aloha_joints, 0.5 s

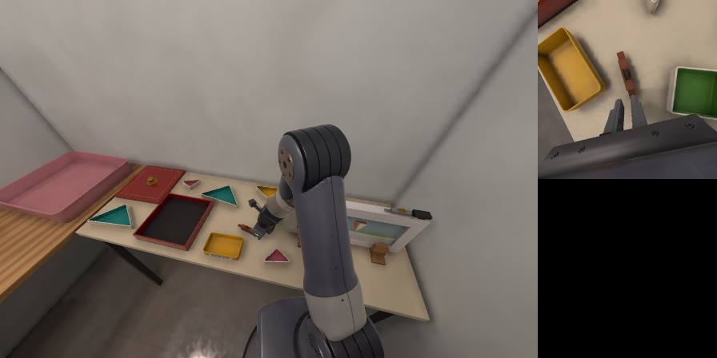R joints -18 40 111 51 19 -89, 433 183 51, 19 33 -93, 87 -50 0, 15. Torso joints 511. Head -3 43. Camera 24 150 742, 73 -4 -68, -5 -100 0
[-0.320, 0.693, 1.940, 0.898, 0.327, -1.562, 0.13, 0.511, -0.051, 0.752]

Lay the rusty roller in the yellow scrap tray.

[-0.372, 0.671, 1.788, 0.607, 0.443, -1.214, 0.38, 0.511, -0.051, 0.752]
